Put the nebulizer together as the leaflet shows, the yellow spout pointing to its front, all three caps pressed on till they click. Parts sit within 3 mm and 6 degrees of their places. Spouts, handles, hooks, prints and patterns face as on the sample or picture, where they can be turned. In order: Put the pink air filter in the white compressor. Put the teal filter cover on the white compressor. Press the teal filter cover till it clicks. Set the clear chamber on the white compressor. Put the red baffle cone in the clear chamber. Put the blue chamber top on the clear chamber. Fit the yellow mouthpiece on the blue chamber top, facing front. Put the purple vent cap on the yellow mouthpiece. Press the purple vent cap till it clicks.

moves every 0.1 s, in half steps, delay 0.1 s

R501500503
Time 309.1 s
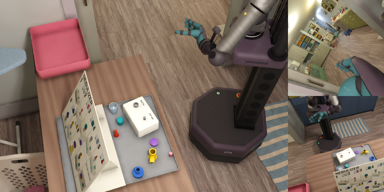C554 R542747523412501548547522586096t515488623i521606624m504606625r487607622l472604602e621677503

B504499502
B513498508
B526496517
B539495525
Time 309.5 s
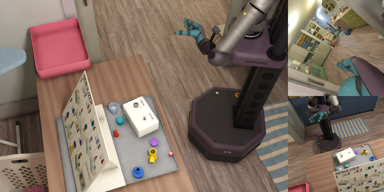C554 R540747522412500547546522586096t515488623i521606624m504606625r487607622l472604602e620677504

B550493531
B558492536
B563492539
B565492541
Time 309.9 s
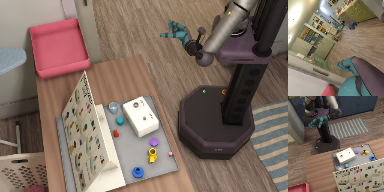C554 R521747518408501538537522590096t515488623i521606624m504606625r487607622l472604602e605678507

B564493540
B560493538
B552493533
B542494527
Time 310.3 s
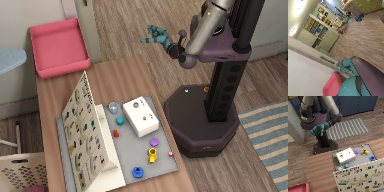C554 R499748510404501527527522594096t515488623i521606624m504606625r487607622l472604602e583678509

B531496520
B518498512
hold
hold
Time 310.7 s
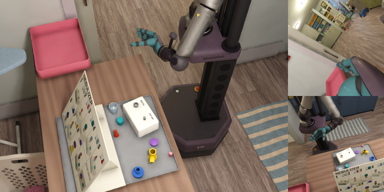C554 R490748506403501522522522595096t515488623i521606624m504606625r487607622l472604602e572677509

hold
hold
hold
hold
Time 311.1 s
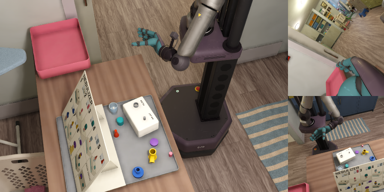C554 R491747506403501522522522595096t515488623i521606624m504606625r487607622l472604602e573677509

hold
hold
hold
Ri498500500m500487500r500495501
Ri496500500m500461491r500472499l501485506
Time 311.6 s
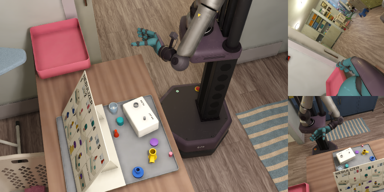C554 R490748506403501522522522595096t515488623i521606624m504606625r487607622l472604602e572678509

Ri495500500m501443468r501440477l505454502
Rm502452453r502440452l507436478
Ri498500500m502475459r504464447l506451454
hold
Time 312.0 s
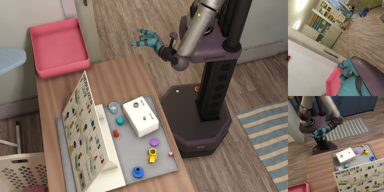C554 R490748506403501522522522595074t515488623i517605624m505550597r488549602l474560605e572677509

Rm501499492r500500487l501499476
Rl500501492
R500494503t500509501i499491501m500500499r500500499l500501496
R500482503t500512501i499489501
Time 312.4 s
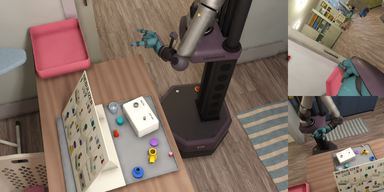C554 R490748506403501522522522595072t515488623i516605624m507544574r490540567l478539561e572677509

R500464503t500514501i500487501
R500442503t500512500i500487500
R500430503t500513500i500487500
R500428503t500513500i500488500
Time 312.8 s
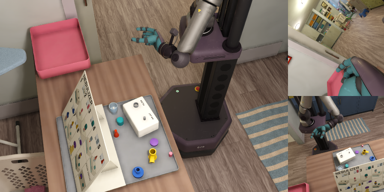C554 R490741506403501522522522595047t515504624i515588625m506544574r490540566l478539559e572675513

R500436503t500513500i500488500
R500450503t500511500i500488500
R500464503t500509500i500489500
Rt500508500i500495500
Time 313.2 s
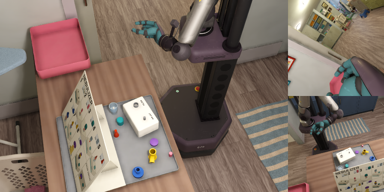C554 R490732506403501522522522595024t515519624i515573625m506544574r490540566l478539559e572671521

Rt500502500i500496500
Rt500503500
Rt500504499i500494499r500500499
Rt500502500i500499500
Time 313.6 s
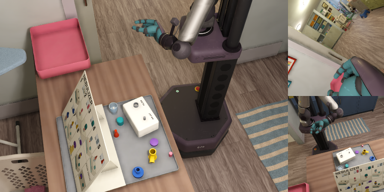C554 R490730506403501522522522595018t515523624i515569625m506543574r490540566l478539559e572670523

Rt501506499i501493499m500500499
Rt500500501i500502500m500500501
Rt500499500m500500501
R502498504m500500501
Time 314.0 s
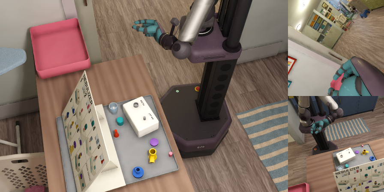C554 R490730506403501522522522595012t515528624i516565625m506543574r490540566l478539559e572670523

hold
hold
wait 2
R502502501497500500500
R501512498493500500500
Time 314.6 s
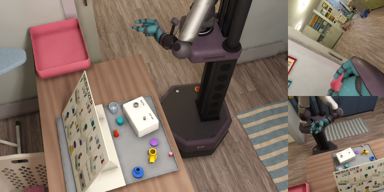C554 R491730506403501522522522595015t515526624i515568625m506543575r490540566l478539559e572670523

R502530494484498498500
R502554487474498496500
R507578480460500494500
R513602472447504494500
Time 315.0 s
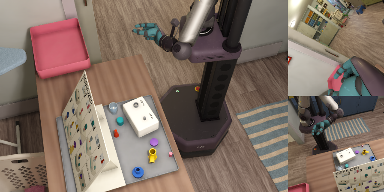C554 R491734505402503522522528593015t515526624i515568625m506543575r490540566l478539559e572671522

R520622462434508492500
R532644452423514491500
R546660439412522489500
R563672430403534484500
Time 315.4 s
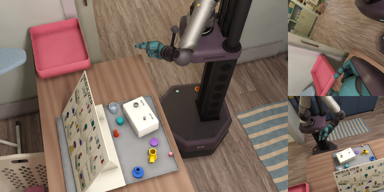C554 R494756498404515523527561575015t515526624i515568625m506543575r490540566l478539559e571673517

R581678415395548481500
R596678401389564479500
R609672386388580478500e466526458
R618658370388594474500r500500501
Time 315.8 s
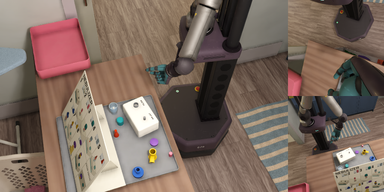C554 R507786484414539532547586520015t515526624i515568625m506543575r490540566l478539559e568677510

R621640356389608469500
R617618345392620465500
R606594339398630461500e452534463
R585568337403636457500
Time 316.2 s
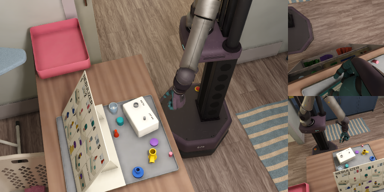C554 R528811461446574541546566441015t515526624i515568625m506543575r490540566l478539559e563682502

R560544341409640455500
R533524351418642453500
R506510369425640453500
R482502388431634455500
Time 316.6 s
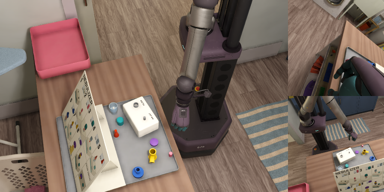C554 R539819438489596525499525403015t515526624i515568625m506543575r490540566l478539559e556688497

R463496412439626458500
R449494434445618463500
R443494456452606468500
R444496475458592472500
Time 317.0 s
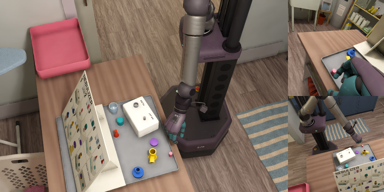C554 R534820419518596481430499429015t515526624i515568625m506543575r490540566l478539559e548693494

R449496488466578478500
R458496497473562483500
R467498501481548489500
R478498504487532493500
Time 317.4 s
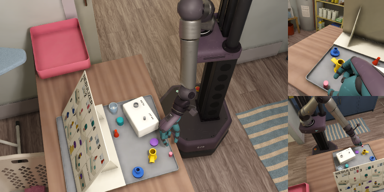C554 R527819415516589457407499462015t515526624i515568625m506543575r490540566l478539559e543697492

hold
R496498502
hold
hold
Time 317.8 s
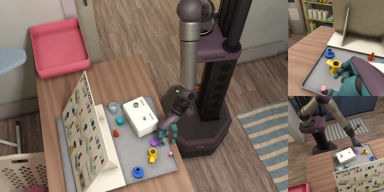C554 R524819415513586450403500476015t515526624i515568625m506543575r490540566l478539559e542698491

hold
R505510496
R508524489
R511540481
R510548475
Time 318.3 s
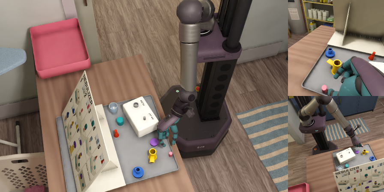C554 R524820414512586451403500476015t515526624i515568625m506543575r490540566l478539559e542699490

R510548475
R508542476
R506534482
R505524486
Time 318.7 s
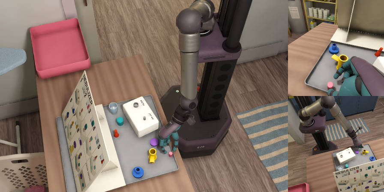C554 R526828410513586451403500475015t515526624i515568625m506543575r490540566l478539559e542707485

R505514494
R502506497
hold
hold
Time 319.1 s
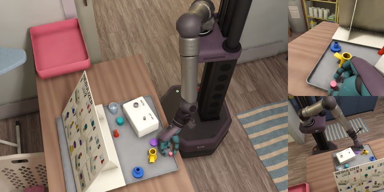C554 R526831408513586451403500475015t515526624i515568625m506543575r490540566l478539559e542710483

hold
Rt500504500i500497500
hold
Rt500504500
Rt500504500i500497500
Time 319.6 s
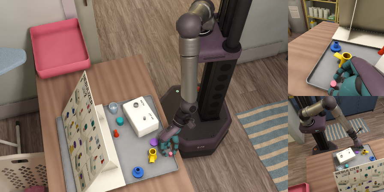C554 R526832408513586451403500475011t515529624i516565625m506543575r490540566l478539559e542710483

Ri500497500
Rt500503500i500497500
Rt500503500i500497500
Rt499504500i500497500
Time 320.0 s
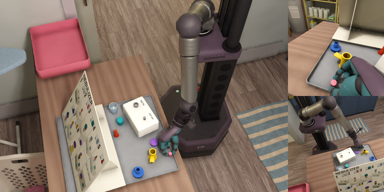C554 R526832408513586451403500475007t516531624i516563625m506543575r490540566l478539559e542710483

Rt499499500i500497500
Ri500496500
Rt500504499i500497499m500500499r500500499
Rt501510498i501494498m500500497r500500497l501500498
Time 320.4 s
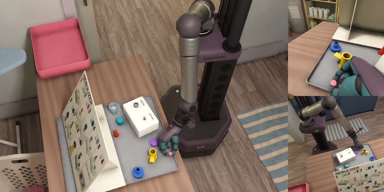C554 R526832408513586451403500475006t515531625i516560625m506543575r490540566l478539559e542710483

Rt501511497
Rt501511497i501494498m500500497r500500497l501501497
Rm500500497r500500497
Rt500509498m500500497r500500497l501501498
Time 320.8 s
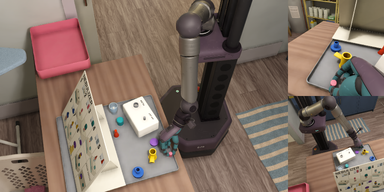C554 R526832408513586451403500475004t516533624i516559625m506544572r490540563l479540557e542710483

Rm500500497r500500497l500500498
Rm500500497r500500497l500500498
Rm500500497l500500498
R500490503t501510497m500500497r500501497l500501498
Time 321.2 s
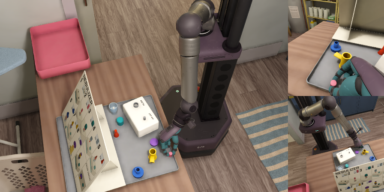C554 R526832408513586451403500475004t515532625i516559625m507544568r490540560l479540554e542710483

R500474503
R493452513t501509498i501496499m500500497l500501498
R483430530499502502500t501507498m500501498r500502499
R471416551t500504499i500497499m500501500r500501500l500500501
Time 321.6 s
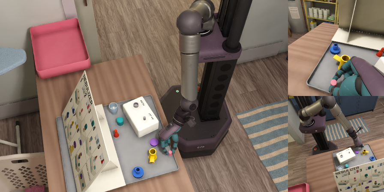C554 R526828408512586451403500476003t515534624i516560625m507544565r490541558l478541552e542708484

R462406566500504500500m500500502r500501502
R454404578m500499503l501499502
R448408586500504500500r500500502l501499502
R441420596500504500500
